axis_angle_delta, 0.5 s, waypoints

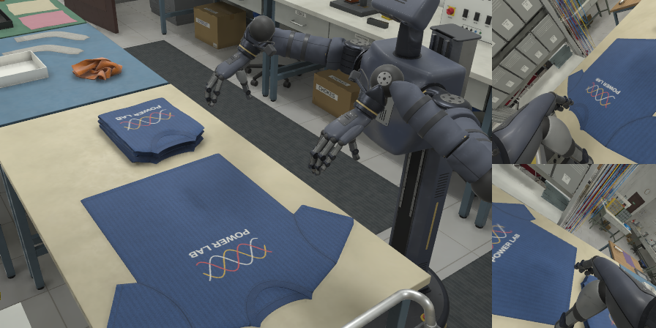R 540 -148 1090, 0 0 -100, 100 0 0, 96, tips 15 -12 123, 21 106 124, 4 106 125, -13 107 122, -28 104 102. L 430 272 1097, 0 0 -100, -100 0 0, 96, tips 15 12 123, 21 -106 124, 4 -106 125, -13 -107 122, -28 -104 102. Base. Camera 1032 1209 1783, -31 -78 -54, -93 37 0

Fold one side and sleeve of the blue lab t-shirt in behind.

base: 2.9 0.1 3.2
